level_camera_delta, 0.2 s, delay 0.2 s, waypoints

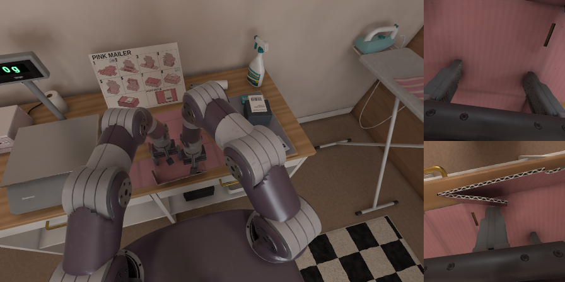R -70 825 405, 0 100 0, -97 0 -25, 0. L -196 840 443, 0 100 0, -97 0 -26, 94. Base. Camera 1675, 0 84 54, 100 0 0

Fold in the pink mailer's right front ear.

R506484574499500500500 L500508501501500500501 B500500500
